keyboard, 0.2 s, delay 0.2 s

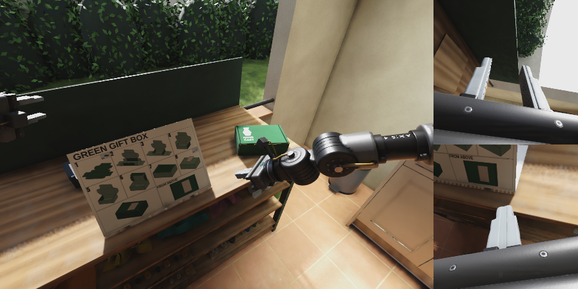R 77 472 423, -63 64 44, 57 -1 82, 0. L -510 256 484, 4 26 96, 22 -94 25, 40. Base. Head 3 39. Camera 1511, 0 63 78, 100 0 0

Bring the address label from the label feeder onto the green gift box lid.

L> a14 f29 s11
